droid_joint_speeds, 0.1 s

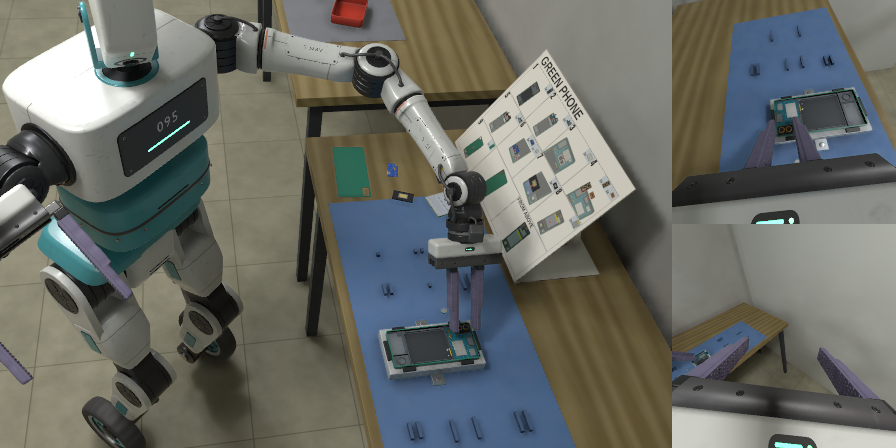R joints 7 85 57 133 -92 95 53, 387 -386 424, 87 -4 -49, -15 -97 -19, 128. L joints 88 32 -105 58 -64 41 -31, 708 171 49, 43 -44 -79, -71 -70 0, 31. Torso joints 372. Base. Camera 814 -580 1102, -32 57 -75, 82 57 9

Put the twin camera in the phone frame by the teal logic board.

[0.00, 0.00, 0.00, 0.00, 0.00, 0.00, 0.00, 0.00, 0.01, 0.00, 0.00, 0.00, 0.00, 0.00, 0.00, 0.76, 0.000, 0.000, 0.000, 0.00]
